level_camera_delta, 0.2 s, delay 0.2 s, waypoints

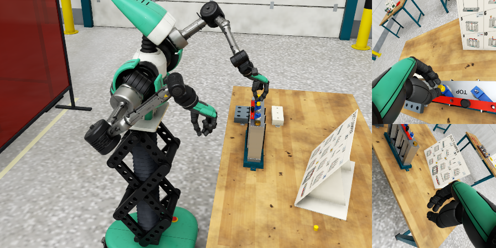R 56 659 1135, -2 100 0, 91 2 41, 4, tips 15 37 124, 24 57 125, 6 56 125, -10 41 66, -21 39 60. L 331 742 1580, 1 100 0, -93 1 -36, 6, tips 15 -36 124, 24 -56 125, 6 -58 125, -10 -40 66, -21 -39 59. Base. Camera 1012, 0 49 87, 100 0 0

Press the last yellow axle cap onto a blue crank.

R504504500500500500509t500494500i500506500m500506500l499500500 L500498500500500500498t500499500i500500500m500502500r500500500l500500500 B500500500
